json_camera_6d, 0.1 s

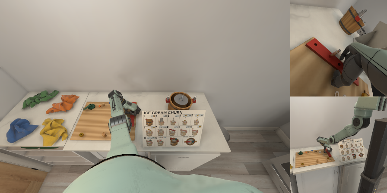R -112 158 1007, 1 78 63, 100 0 -2, 29, tips 22 23 129, 22 89 130, 8 52 89, -13 48 80. Base. Head -25 49. Camera 872, 0 -66 -75
{"arm": {"position": [-0.112, 0.158, 1.007], "rotation": [0.013, -0.628, 0.778, 1.000, -0.002, -0.018], "gripper": 0.029, "thumb": [0.022, 0.023, 0.129], "index": [0.022, 0.089, 0.130], "middle": [0.008, 0.052, 0.089], "ring": [-0.013, 0.048, 0.080]}, "base": [0.000, 0.000, 0.000], "head": [-0.443, 0.849]}

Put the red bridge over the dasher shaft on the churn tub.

{"arm": {"position": [-0.112, 0.159, 1.008], "rotation": [0.012, -0.630, 0.777, 1.000, -0.001, -0.017], "gripper": 0.029, "thumb": [0.022, 0.023, 0.129], "index": [0.022, 0.090, 0.130], "middle": [0.008, 0.053, 0.089], "ring": [-0.014, 0.048, 0.080]}, "base": [0.000, 0.000, 0.000], "head": [-0.442, 0.849]}
